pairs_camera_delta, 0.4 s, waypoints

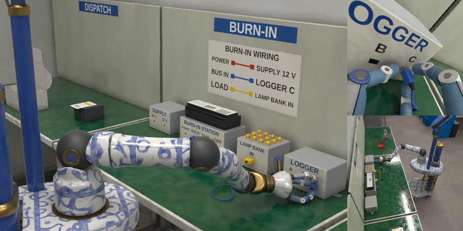R 465 240 1648, 96 9 28, 26 20 -95, 28, tips 0 -20 146, 18 11 147, -20 14 147. Base. Camera 1572, 0 -95 -30

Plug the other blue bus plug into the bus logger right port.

position x=-4 y=+4 z=-4 rotation rx=-1.5 ry=-4.6 rz=+1.1 grip=+5 thumb thumb_x=+0 thumb_y=-5 thumb_z=+2 index index_x=+0 index_y=+0 index_z=+0 middle middle_x=-4 middle_y=-1 middle_z=+1 | base forward=+0 left=+0 turn_left=+0.0
